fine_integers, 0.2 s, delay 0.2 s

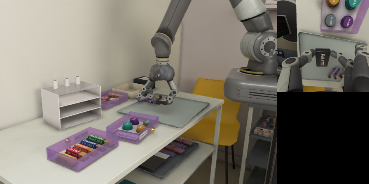R 450 -13 112, 3 -13 -99, 100 -3 3, 46, tips 0 -36 176, 30 108 170, 0 34 178, -30 99 174. Base. Camera 91 1086 460, 38 -88 -26, -92 -40 1
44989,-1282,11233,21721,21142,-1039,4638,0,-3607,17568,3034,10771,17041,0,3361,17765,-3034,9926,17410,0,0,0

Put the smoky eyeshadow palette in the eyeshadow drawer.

46086,5792,12374,15422,26784,85,3193,0,-2163,17189,3034,10109,17404,0,1340,17230,-3034,9416,17578,-9,0,1
